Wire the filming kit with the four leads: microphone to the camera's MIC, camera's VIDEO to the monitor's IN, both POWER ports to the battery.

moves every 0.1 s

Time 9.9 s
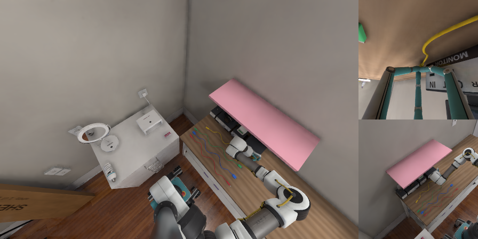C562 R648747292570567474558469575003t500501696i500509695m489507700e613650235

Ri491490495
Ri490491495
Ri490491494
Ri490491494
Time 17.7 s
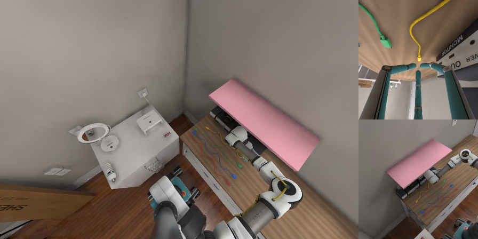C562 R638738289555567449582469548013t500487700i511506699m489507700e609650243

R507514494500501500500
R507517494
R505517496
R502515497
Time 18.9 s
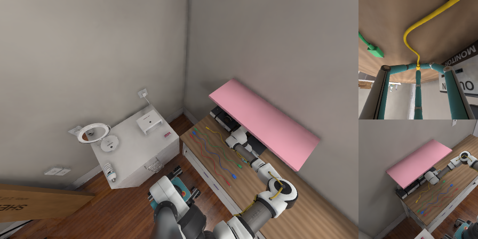C562 R641747287554567449582469547014t500487699i510507699m489507700e609656242

Ri504498501
Rt500515496i486489494
Rt500515495
Ri487489494
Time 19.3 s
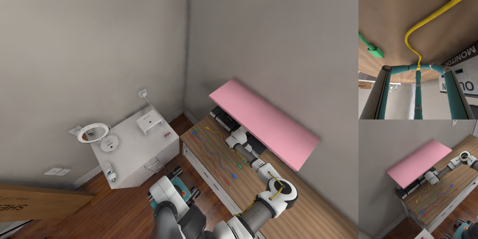C562 R641748287554567449583469547010t500491698i508508699m489507700e609656242

Rt500509496i490487494
Rt500508497i491485494
hold
Ri491486495
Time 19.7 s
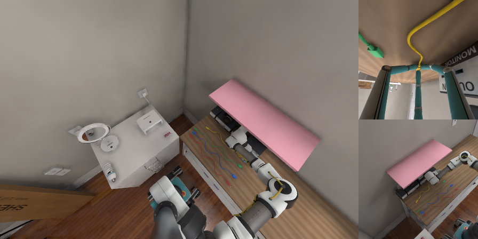C562 R641748287554567449583469547010t500491697i508508699m489507700e609656242

Rt500509497
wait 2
R499495500
R498491500
R492482498500496499500e503486494
R485474496500491499500e505478489
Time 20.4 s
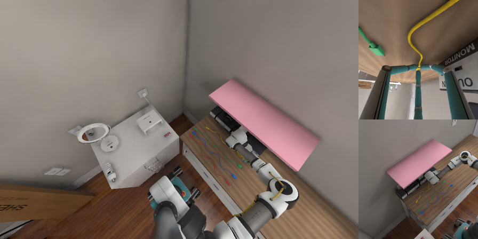C562 R640746287555567449582469548010t500491697i508508699m489507700e609654242

R477474494500485499500
R471479494500481500500
R469487495500478500500
R470491497500477500500
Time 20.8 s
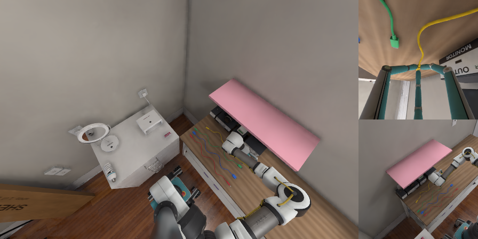C562 R635739286562566459573469560010t500491697i508508699m489507700e612647237

R472494499500477500500
R475495500500477500500e504488488
R477497502500477500500
R479497503500476500500
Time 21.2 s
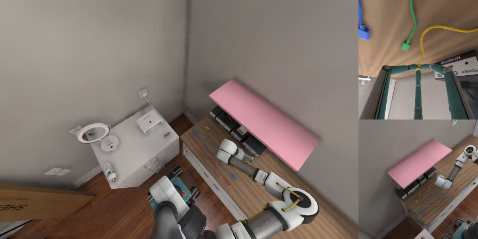C562 R627738287571566477555468577010t500491697i508508699m489507700e613643233

R481498505500476500500
R483498506499476500500
R485499508500477500500
R487499509500477500500e507500482
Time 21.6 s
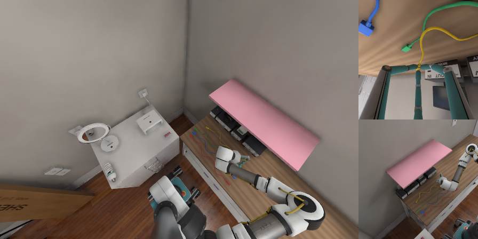C562 R621737290575566499529468590010t500491697i508508699m489507700e615641229

R489500510500476501500e510509475
R492501511500476500500e513516469
R495502513500476500500e513520466
R499502515500476500500e512522463
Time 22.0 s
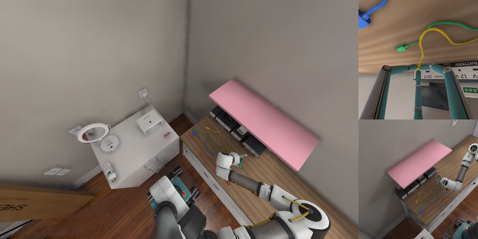C562 R618738295572567518505469595010t500491697i508508699m489507700e618645221

R503503518500476500500e511521462
R507503521501477500500e510521460
R513505523501479499500e507522466
R517505524501482499500e505523469
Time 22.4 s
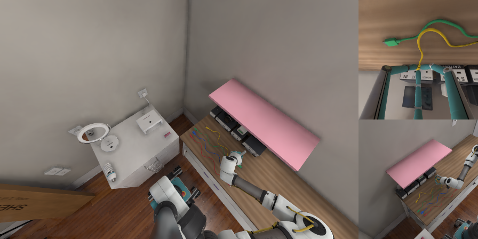C562 R620739303565567536481468593010t500491697i508508699m489507700e621651210

R518505521500487499500e503524477
R516504517e502524482
R510502511
hold
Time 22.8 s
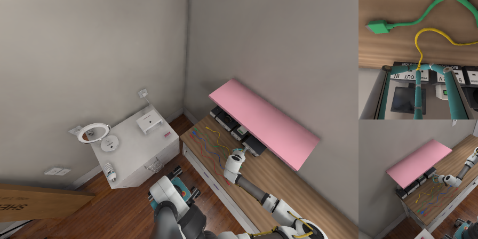C562 R625741309561567543471469590010t500491697i508508699m489507700e622658205

R501500502501499500500
hold
hold
hold
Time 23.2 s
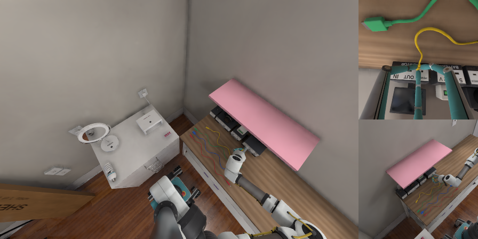C562 R626742310560567544470468590010t500491697i508508699m489507700e622659204

R497498504499494500500
R497497507498488501500
R499496509498486501500
R501496509499488501500e501500484
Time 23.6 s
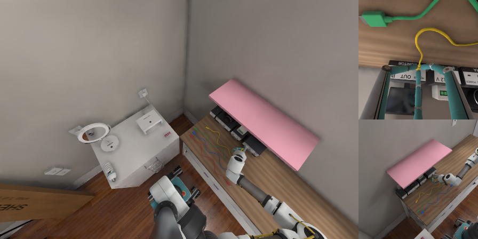C562 R625741312556568548462469587010t500491697i508508699m489507700e622658202

hold
R500499503500496500500
R499499501
hold
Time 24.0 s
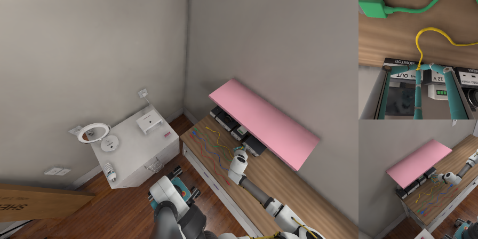C562 R625741314552568552456469584010t500491697i508508699m489507700e622659199

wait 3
R499499500
hold
R499500500
hold
hold
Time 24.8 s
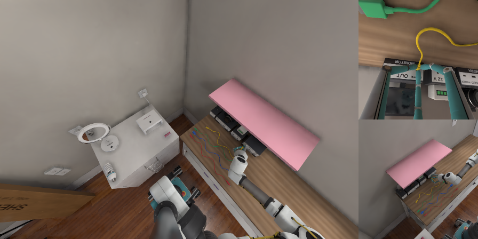C562 R625741314552568552456469584010t500491697i508508699m489507700e622659199

hold
R499498501
R500498502
R502498503
R503498504
hold
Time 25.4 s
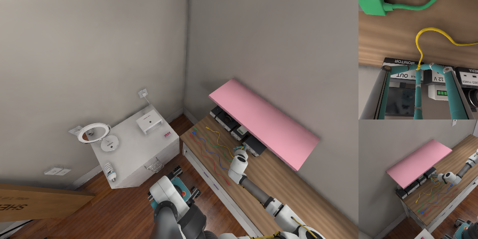C562 R626741314552568552456469584010t500491697i508508699m489507700e622659200

hold
hold
hold
hold
R501498502501502502500
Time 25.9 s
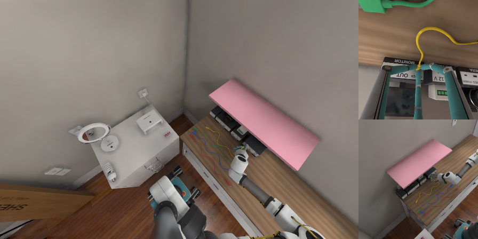C562 R626741315552568552456469584010t500491697i508508699m489507700e622659200

R503498503503504503500
R504498504504506504500
R504499504505506504500
R504499503
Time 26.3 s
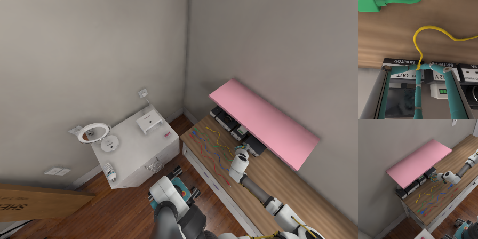C562 R627741316552568551462465585010t500491698i509508699m489507700e622660200

R503499502502503502500
hold
hold
hold
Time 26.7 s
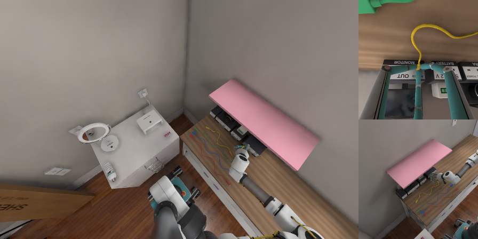C562 R627741316551569551464463586010t500491698i509507699m489507700e622660200

Rt500494500i505503500m494503500
Rt500491500i509505500
hold
hold
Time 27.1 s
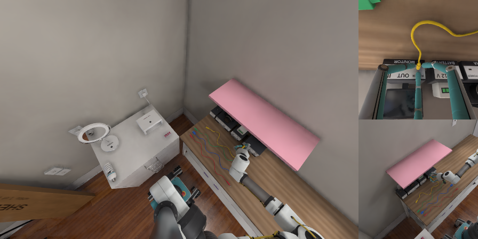C562 R628741316552569551465462586025t500483698i517511699m484509699e622660200

Rt500501500i498499500m497502500
Rt500503500i496498500m497502500
Ri496498500m496502500
R499499500m496502501
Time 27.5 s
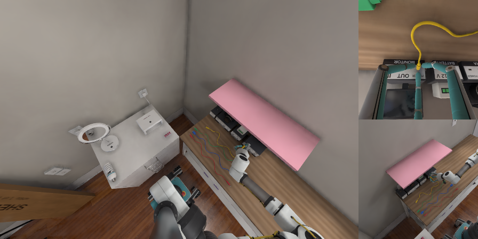C562 R628741316552569551465462586023t500484698i515510699m483510699e622660200

Rm496502502
hold
Rm497502503
hold
Rm498501502
Rm497501501
R497500499501501497500m497501499
